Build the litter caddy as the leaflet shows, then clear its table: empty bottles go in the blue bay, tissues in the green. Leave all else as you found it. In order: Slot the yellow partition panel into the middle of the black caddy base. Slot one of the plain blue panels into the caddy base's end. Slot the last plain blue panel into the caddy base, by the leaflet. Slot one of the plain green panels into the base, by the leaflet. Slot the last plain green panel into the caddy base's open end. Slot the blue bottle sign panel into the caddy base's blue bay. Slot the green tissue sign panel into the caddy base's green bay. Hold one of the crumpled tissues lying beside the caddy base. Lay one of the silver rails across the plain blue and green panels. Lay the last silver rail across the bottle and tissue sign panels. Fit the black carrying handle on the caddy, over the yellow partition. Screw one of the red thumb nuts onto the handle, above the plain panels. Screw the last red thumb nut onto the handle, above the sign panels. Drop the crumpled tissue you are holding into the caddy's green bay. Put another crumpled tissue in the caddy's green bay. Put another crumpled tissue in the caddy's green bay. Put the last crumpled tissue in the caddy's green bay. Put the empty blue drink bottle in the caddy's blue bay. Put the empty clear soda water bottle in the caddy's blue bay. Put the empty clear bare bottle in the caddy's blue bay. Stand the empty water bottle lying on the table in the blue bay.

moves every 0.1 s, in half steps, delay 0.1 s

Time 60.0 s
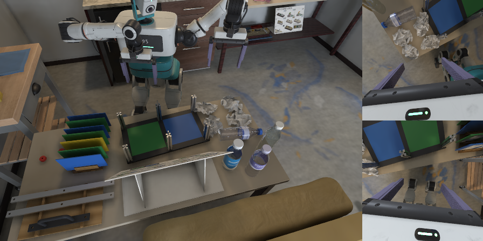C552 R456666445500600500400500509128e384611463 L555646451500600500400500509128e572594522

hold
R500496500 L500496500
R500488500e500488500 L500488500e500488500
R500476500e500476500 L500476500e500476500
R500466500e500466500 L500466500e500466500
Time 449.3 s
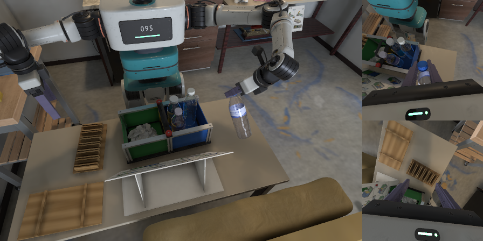C552 R390635373500600500452500588089e339600418 L553642401465582546580500561032e591584444

L467476499511466511500e509500516
L466476497510466513500e511500521
L467476499510466513500e513502525
L469476498510466513500
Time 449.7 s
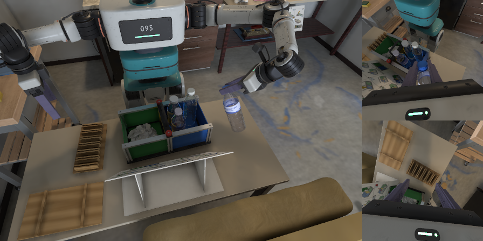C552 R390635373500600500452500588089e339600418 L546636400447574540561500579032e593584447

L467476494508466514500
L465476495506466515500
L468476496504466516500
L470474495504466516500
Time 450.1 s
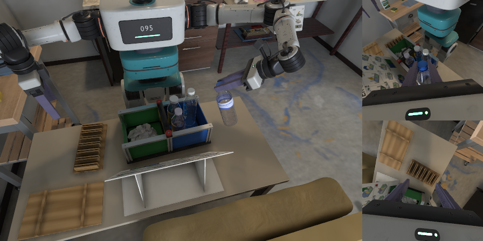C552 R390635373500600500452500588089e339600418 L538631399431566529538500592032e596586454

L469474493504466516500
L469476493502466514500
L469476493502466514500
L471474493502468516500
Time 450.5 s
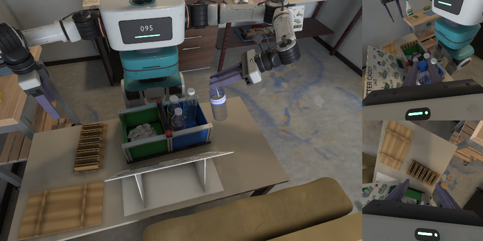C552 R390635373500600500452500588089e339600418 L531626398418557510513500599032e600589465

L472474490501468517500
L472474490498466516500
L473476492497466514500
L474478494495466515500
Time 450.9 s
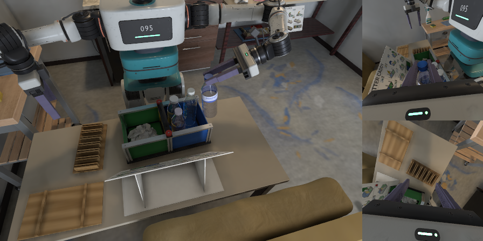C552 R390635373500600500452500588089e339600418 L526621396413548492490500600032e602594477

L475482493495468515500
L480504493496472512500
L484526493498478510500
L490534498499488507500
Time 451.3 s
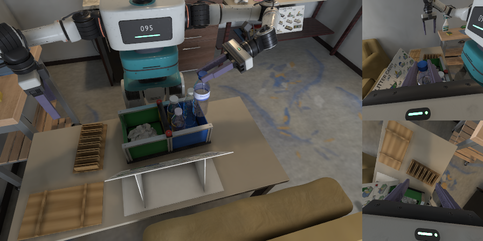C552 R390635373500600500452500588089e339600418 L520617394414537466463501593032e602600488

L497532499
L500520500
hold
hold
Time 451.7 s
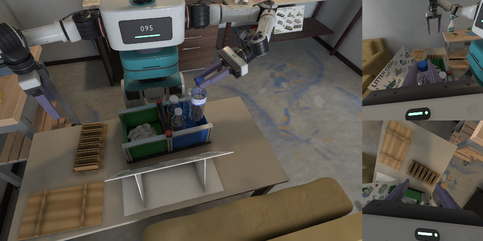C552 R390635373500600500452500588089e339600418 L518623394414534461458500591032e601602491

L500500500
L500502500
L502516499
L502534499500498500500
L500554500
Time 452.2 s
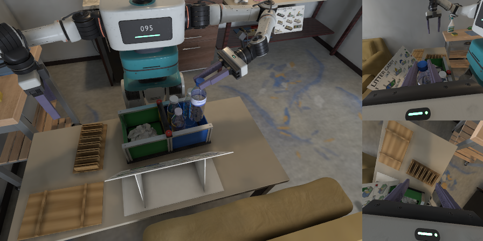C552 R390635373500600500452500588089e339600418 L518625394414534461459500591032e601602491

L501570502
L502578499
L502578499
L501576502501500497500
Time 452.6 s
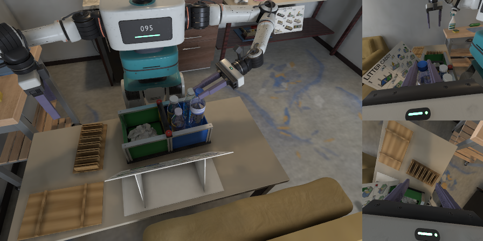C552 R390635373500600500452500588089e339600418 L519639394415533460458500591032e601602490

L503570501
L502554499
L500534500
L500516500
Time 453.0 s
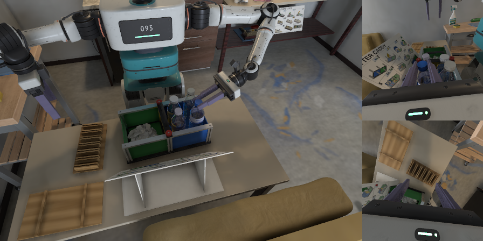C552 R390635373500600500452500588089e339600418 L519653394415534460458500591032e602602485

L500506500
hold
hold
hold
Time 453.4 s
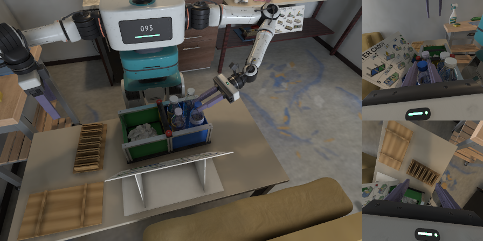C552 R390635373500600500452500588089e339600418 L519656394415535460458500591032e602603484

L500502500
L500506500
L500510500
L500510500
L500510500
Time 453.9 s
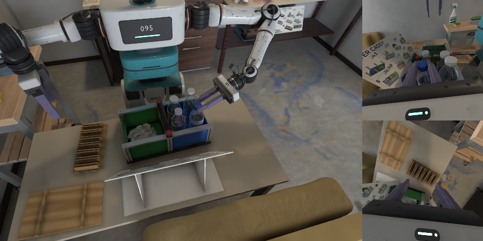C552 R390635373500600500452500588089e339600418 L519658394415534460458500591032e602603484

L500500500
hold
hold
L500500500
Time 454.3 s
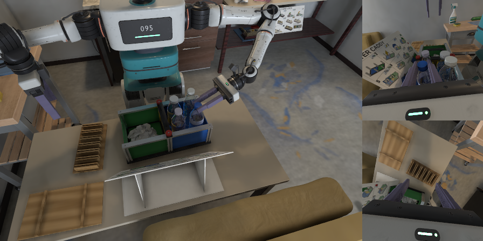C552 R390635373500600500452500588089e339600418 L519658394415535460458500591032e602603484

hold
hold
L500500500500500500524
hold
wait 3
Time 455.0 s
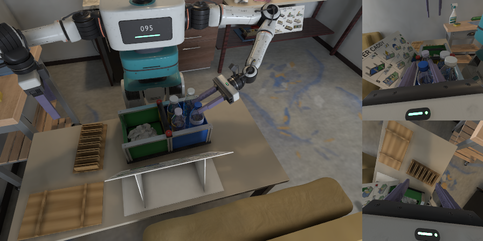C552 R390635373500600500452500588089e339600418 L519658394415535460458500591053e602603484

hold
hold
hold
hold
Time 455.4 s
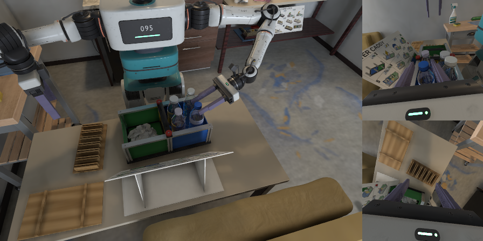C552 R390635373500600500452500588089e339600418 L519658394415535460458500591056e602603484

hold
L516494507
L529486514
L532470515
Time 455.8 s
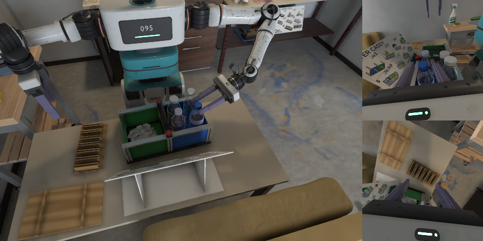C552 R390635373500600500452500588089e339600418 L519657394415535461458500591056e602603485

L527452513500502500500
L515430509501504497500
L502416506503508492540
L496422506505516487540
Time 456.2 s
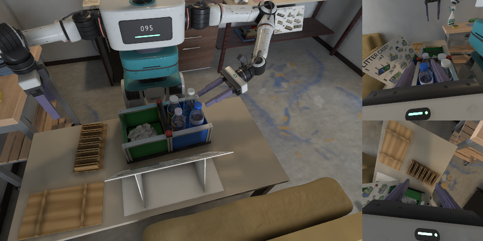C552 R390635373500600500452500588089e339600418 L526647397415535461459500591056e601603494

L495438509508524482540
L496460510508526477540
L496476510505526476540
L496488510503526477528
